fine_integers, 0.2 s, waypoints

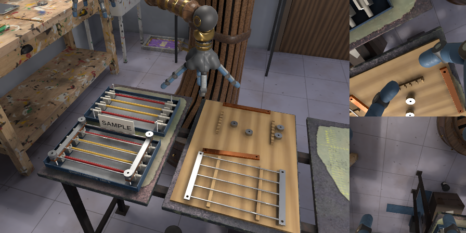R 462 -353 236, 0 0 -100, 0 100 0, 195, tips 0 -110 179, 109 0 179, 0 109 179, -109 0 179. L 409 401 108, 0 0 -100, -61 -79 0, 48, tips 0 35 166, 146 0 157, 0 -33 162, -145 0 158. Camera 1049 1027 730, -48 -59 -65, -77 63 -1
46187,-35332,23645,-8,-31393,-7,19540,0,-10959,17892,10938,2,17899,0,10940,17898,-10938,2,17899,40902,40074,10848,-29704,10169,-48,4807,0,3492,16550,14638,2,15714,-6,-3275,16221,-14529,-23,15826

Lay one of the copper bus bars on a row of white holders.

46203,-35331,23633,-24,-31390,25,19540,0,-10955,17894,10935,2,17900,0,10935,17900,-10935,2,17900,38893,41836,10836,-29422,10941,-29,4649,0,3312,16325,14648,2,15758,-6,-3279,16313,-14587,23,15676
